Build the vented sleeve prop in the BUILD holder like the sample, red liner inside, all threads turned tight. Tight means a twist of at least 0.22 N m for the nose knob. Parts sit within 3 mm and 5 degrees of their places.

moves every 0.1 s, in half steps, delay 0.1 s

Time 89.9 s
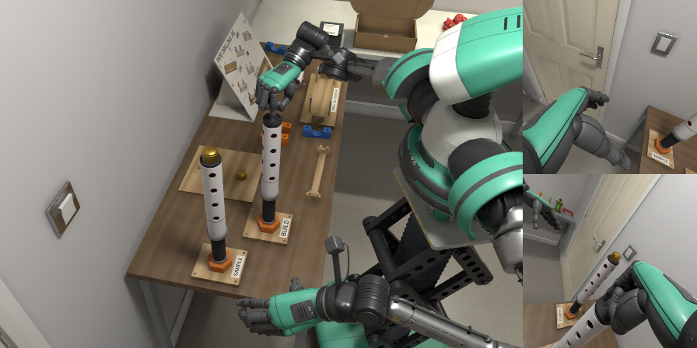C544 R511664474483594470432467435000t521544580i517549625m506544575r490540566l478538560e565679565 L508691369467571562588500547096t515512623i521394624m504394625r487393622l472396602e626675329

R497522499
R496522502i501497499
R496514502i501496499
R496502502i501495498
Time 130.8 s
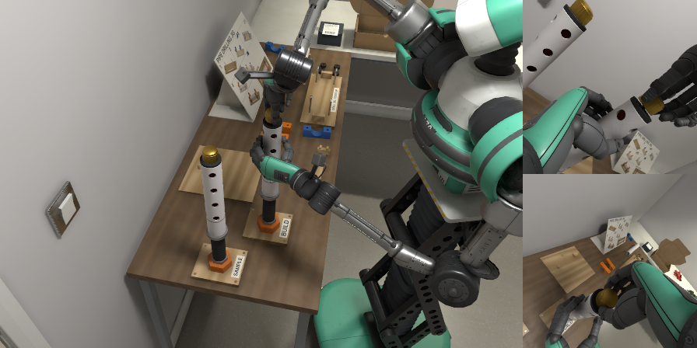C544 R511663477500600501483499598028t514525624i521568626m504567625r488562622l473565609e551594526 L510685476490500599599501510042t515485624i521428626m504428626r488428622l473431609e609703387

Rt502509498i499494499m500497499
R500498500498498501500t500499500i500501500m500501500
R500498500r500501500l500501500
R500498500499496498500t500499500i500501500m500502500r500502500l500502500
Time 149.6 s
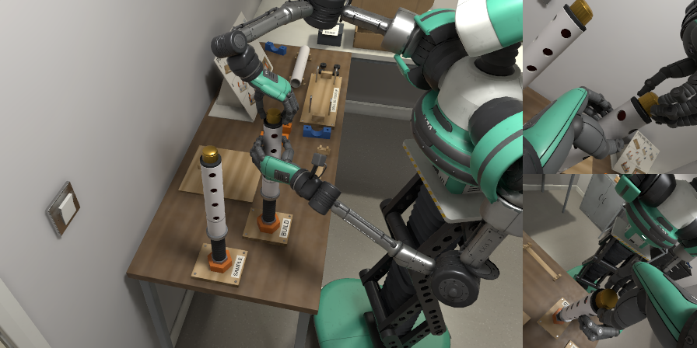C544 R512663478500600501600500501035t515522625i521571626m504572625r488572622l473574609e543618533 L510685476490500599599500510042t515486625i521429625m504428625r488428621l473431609e609703387

Ri500498500m500495500r500494500l500495500
Rm500495500r500494500l500495500
R500500500500504500500i500500499m500495500r500494500l500495500
R500500500500522500500t500503500i500496499m500499500l500494500e505496513
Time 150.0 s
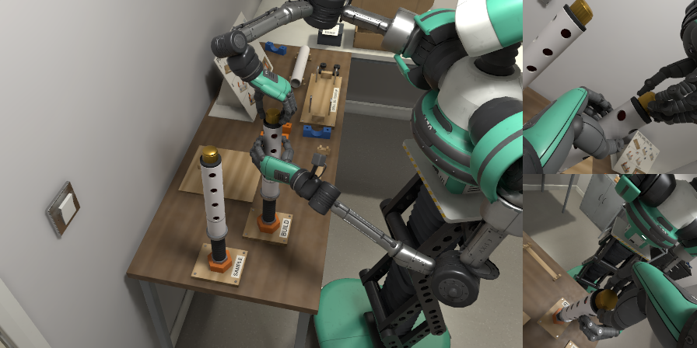C544 R512663478500600500600500501032t515520625i521568626m504567625r488564622l472568609e543618533 L510685476490500599599500510042t515486625i521429625m504428625r488428621l472431609e609703387

R500500500500548500500t501511498i500492498m500498499 Ll500503500
R501500502501582502500t501520496i499489498m500496498e524498557
R503500501499608503500t502523494i499487497m501493497
R503500503498622501500e553498595
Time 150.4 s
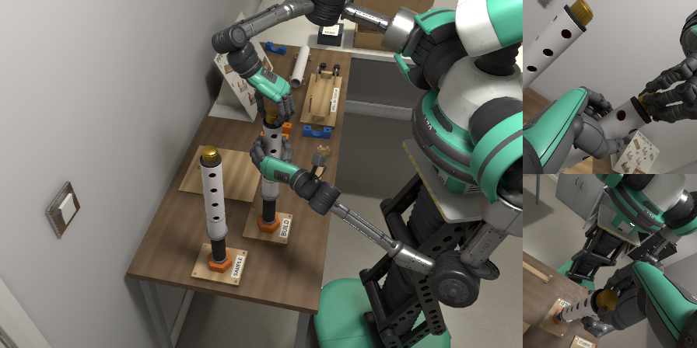C544 R512663477500600501595501470029t514522624i522566626m504567626r488560622l472562609e545617539 L510685476490500599599500510042t515486625i521429625m504428625r488428621l472431609e609703387

R503500501496624502500t503522494i499486496m501491497r500498500l500498500
R500500500497624503500t504522494
R500500500499624503500e576496583
R500498500498618501500
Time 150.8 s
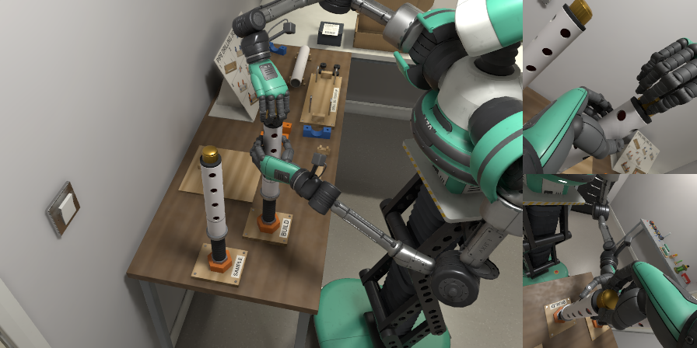C544 R512664478500600502541502409028t514523624i521566626m504567626r488559622l472561609e557618557 L510685476490500599599501510042t515486625i521429625m504428625r488428621l472431609e609703387

R502498499496612502500
R501498497499608503500e549484534
R499498498499604503500
R499498498499600503500
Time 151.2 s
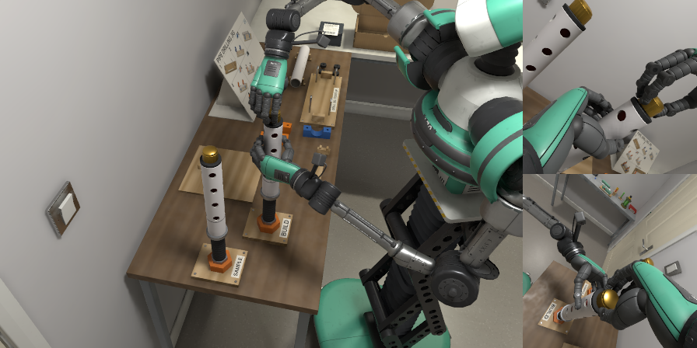C544 R512664477501600501463501407028t514523624i521566626m504567626r488558622l472560609e569616567 L510685476490500599599501510042t515486625i521429625m504428625r488428621l472431609e609703387

R499498498499598503500 Lm500508498r500504499l501503499
R499498498501600502500
R497498499501608502500
R497498499501616502500
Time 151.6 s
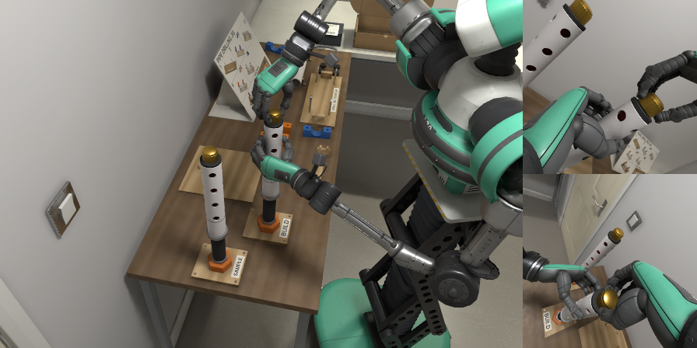C544 R512664477501600500412501452028t514523624i521566626m504567626r488558622l472560609e570610566 L510685476490500599599501510042t515486625i521429625m504429625r488428621l473432609e609703388

R497498499501622502500
R497498499501626502500e440442393
R497498499503626501500e446446382
R498498501503626501500e455456382
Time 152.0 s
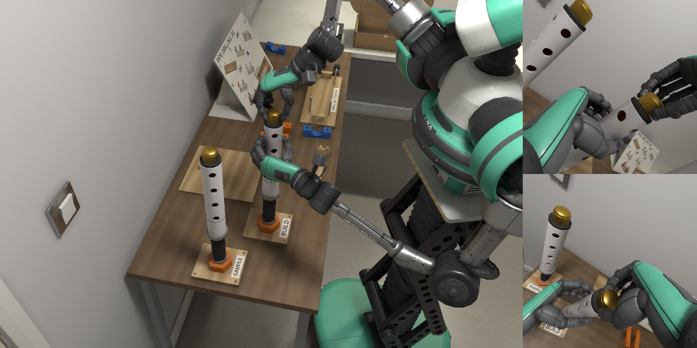C544 R512664477500600499406501533028t514523624i521566626m504567626r488558622l472560609e560600551 L510685476490500599599501510042t515486625i521429625m504429625r488428621l473432609e609703387

R499498503502624499500
R502498504502624499500t505522494e469490407
R501498502502590499500
R500498500503544501500
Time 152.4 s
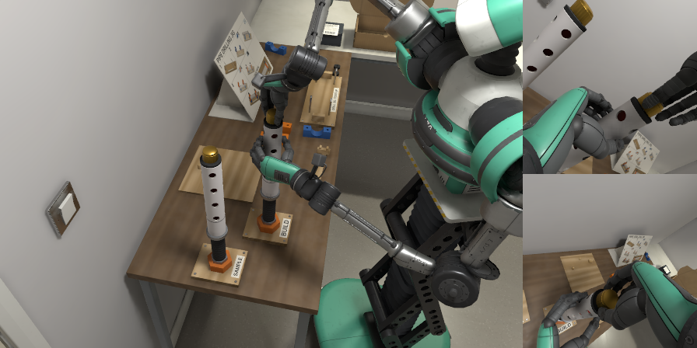C544 R511664478500600500464500593028t515523624i521566626m504567626r488558622l472560609e552595530 L510685476490500599599501510042t515486625i521429625m504428625r488428621l473432609e609703387

Rt503521494
R501498502500500500500t502515496i499489497m500493497
hold
hold
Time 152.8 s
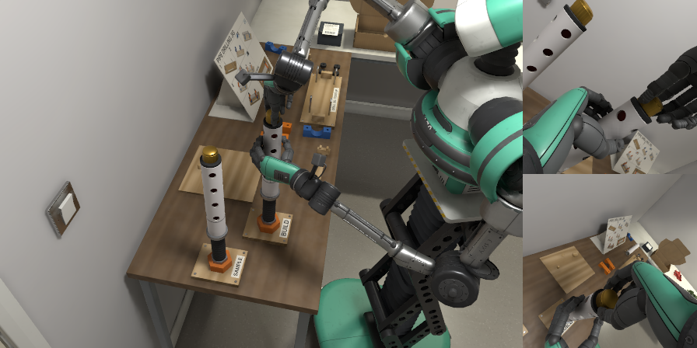C544 R511664478500600501483499598028t516523624i521566626m504566626r488558622l472560609e551595526 L510685476490500599599501510042t515486625i521429625m504428625r488428621l473432609e609703387

hold
Rt501511498i500493498m500496498
R502496499500498500500t500502500i500498500m500499500
R502496499499496498500t500499500i500501500m500501500r500501500l500501500
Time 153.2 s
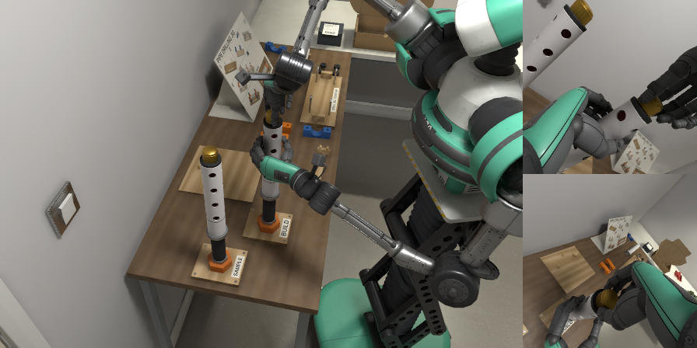C544 R511664478500600501482499598029t516522624i522566626m504566625r488558622l472560609e551595526 L510685476490500599599501510042t515486625i521429625m504428625r488428621l473432609e609703387

R502496499497492499500t500499500i500501500m500501500r500502500l500502500
R502496499498476501500t500498500i500502500m500502500r500503500l500503500e510492513
R502498499500454500500t500498500i500502500m500502500r500503500l500503500
R501500497500422500500t500494500i500509499m500507500r500509500l500509500
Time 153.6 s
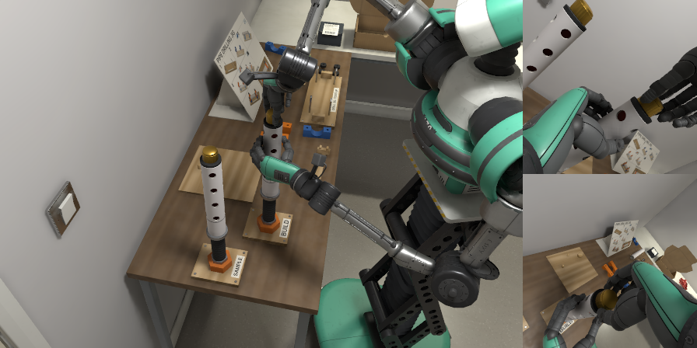C544 R511663478500600500471500596034t516520625i522569626m503569626r488561622l472563609e552594528 L510685476490500599599501510042t515486625i521429625m504428625r488428621l473432609e609703387

R501498497500396500500i499510499m500508500r500515500l499515500e532500576
R502498499500380500500t500498500i499507499r500514500l500513500
R504500500501376502500i500502500l501509500e548526608
R504500500501376502500i500499500
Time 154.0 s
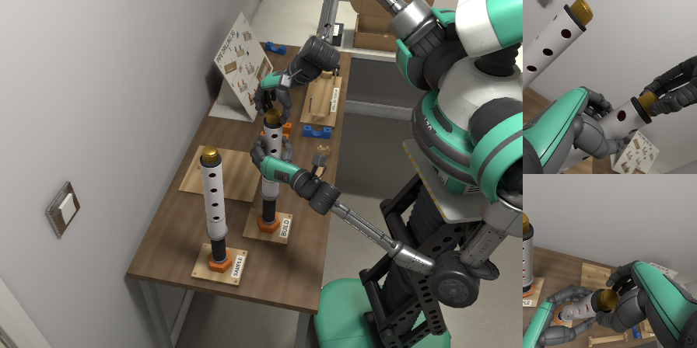C544 R512663477501600500414501552047t516516625i521578625m503577626r488575622l472577609e557594541 L510685476490500599599501510042t515486625i521429625m504428625r488428621l473432609e609703387

R504500500500378500500
R503500501500382500500t499500500e551566589
R501500502500388500500
R501500502498394501500 Lt502466491i500516496m500508498l500502500
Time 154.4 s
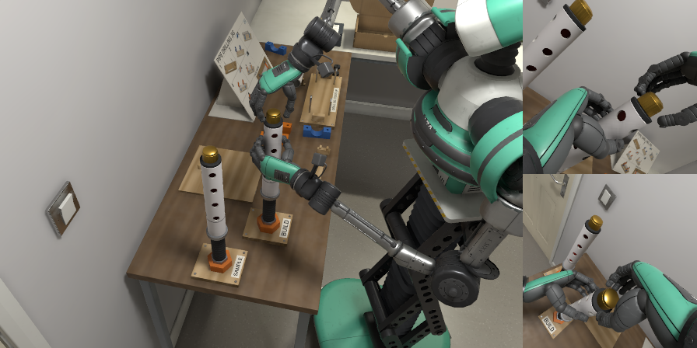C544 R512663477501600501405501470046t515516625i521577625m503577626r488577622l473580609e567605562 L510685476490500599599501510042t515486625i521429625m504428625r488428621l473432609e609703387

R501502502498398501500
R499502503499402498500
R498500501499402498500
R498500501499400498500
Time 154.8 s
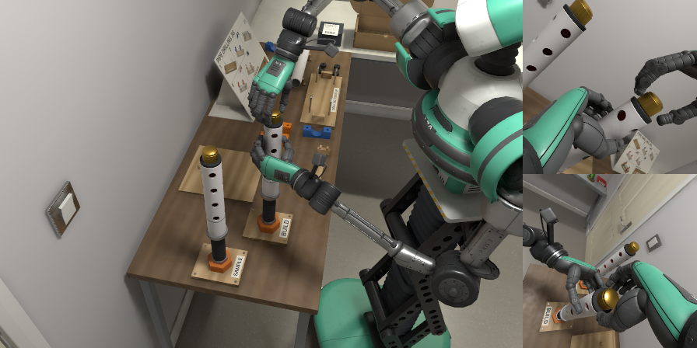C544 R513663477500600501447501415046t515516625i521577625m503577626r488577622l473580609e571614569 L510685476490500599599501510042t515486625i521429625m504428626r488428621l472431609e609703387

R500502500500394500500
R501502502500384500500e440508451
R500500500499378498500
R500498500499376498500e427500420
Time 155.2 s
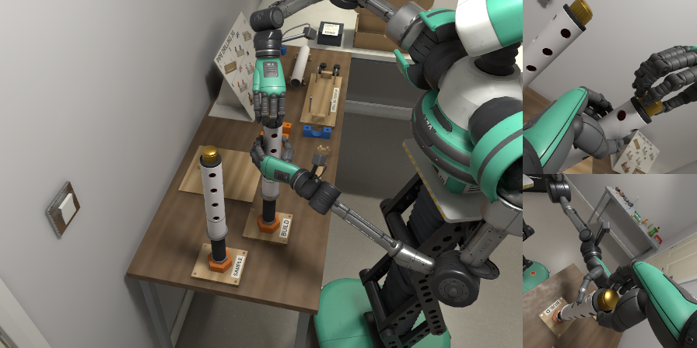C544 R513663478500600500520500402046t515516625i521577625m503577626r488577622l473580609e563618563 L510685476490500599599501510042t515486625i521429625m504428626r488428621l472431609e609703387

R499500498502374499500
R499500498503374501500e434498400
R499500498502374499500
R498500501502378499500e459494407
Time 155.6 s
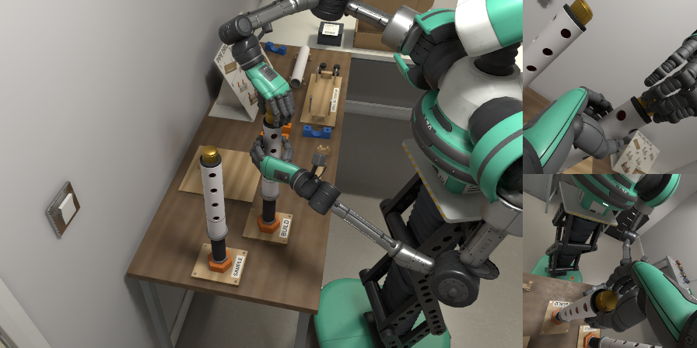C544 R512663477500600499588500453046t515516625i521577625m503577626r488577622l473580609e549618546 L510685476490500599599500510042t515486625i521429625m504428626r488428621l472431609e609703387

R498500501503410501500
R501500502504456500500
R501498502
hold
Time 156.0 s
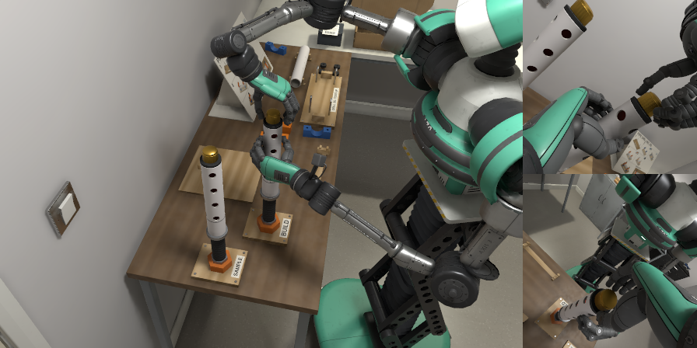C544 R512663477501600499600499502046t515516625i521577625m503577626r488577622l473580609e543618533 L510685476490500599599500510042t515486625i521429625m504428626r488428621l472431609e609703388

hold
hold
hold
R500500500501502502500t500504500i500496500m501495500r500495500l500498500
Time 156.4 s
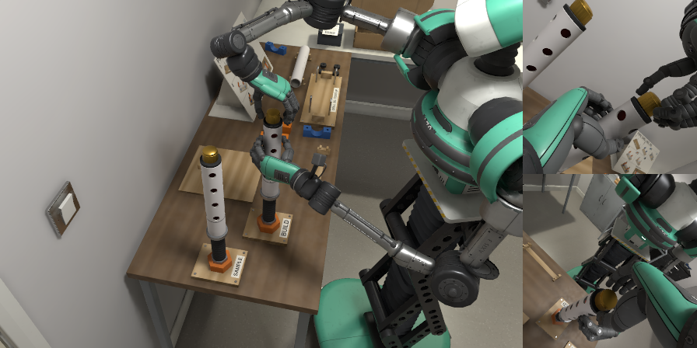C544 R512663477501600500600499502046t515516625i521577625m503577626r488577622l473580609e543618532 L510685476490500599599501510042t515486625i521429625m504428626r488428621l472431609e609703388

R501502502t500505500i500495500m501494500r500494500l500497500
R502502504501502502500t500505500i500495500m500494500r500494500l500497500
R501500502t500505500i500495500m500494500r500494500l500496500
Rt500505500i500495500m500494500r500494500l500496500
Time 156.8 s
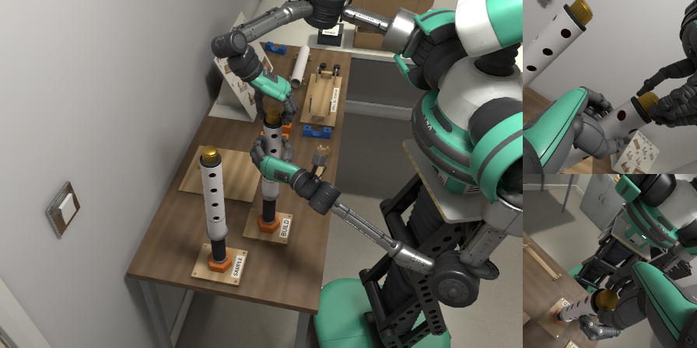C544 R512664478500600500600500501036t515521625i521572625m504571626r488571622l473577609e543618533 L510685476490500599599501510042t515486625i521429625m504428626r488428621l472431609e609703388

Rt500505500i500495500m500494500r500494500l500496500
Rt500500499i500497500m500499499r500494499l500496500
Rt501509498i500496499m500497498l500492500
Rt502518496i500493498m500496498r500498500l500492500
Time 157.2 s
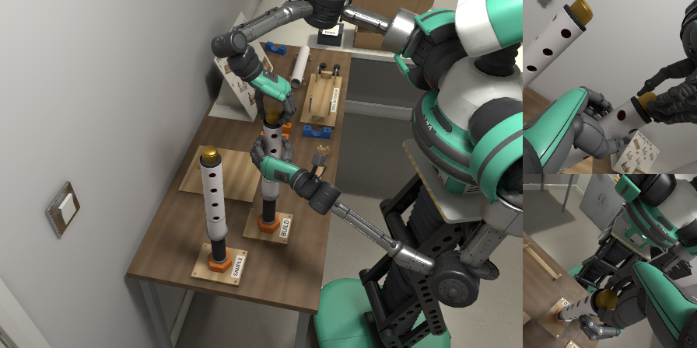C544 R512663478500600501600500501031t515522625i521568626m504567626r488563622l473571609e543618533 L510685476490500599599501510042t515486625i521429625m504428626r488428621l472431609e609703388

R500500500500504500500t502524494i500490497m500494498
R500500500498524501500t502522494
R503500501498548501500t502522494i499488497m501492498r500499500l500498500
R503500501498582501500t502521494e526500561
